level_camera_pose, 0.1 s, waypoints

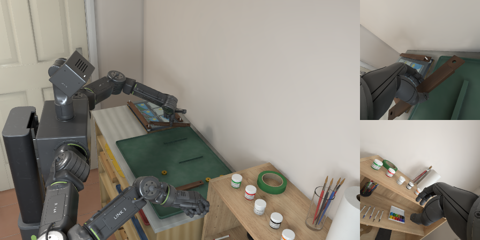R 102 842 826, 42 91 4, 90 -42 10, 29, tips 13 19 105, 20 60 105, 5 60 105, -8 34 55, -18 32 50. L 13 1070 1711, 0 100 -1, -1 -1 -100, 21, tips 12 -22 105, 20 -55 106, 5 -56 105, -9 -35 47, -18 -35 43. Base. Camera 2000, 3 52 85, 100 -6 0
R526710457542591504590458510029t500500500i500500500m500500500r500500500l500500500 L503768678500600499499499400021t500500500i500500500m500500500r500500500l500500500 B500500500

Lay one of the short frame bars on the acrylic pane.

R526710456541591504591459509030r500501499l500500499 L497769695500600500538500407007t501487497i499507498m500505498l500500501
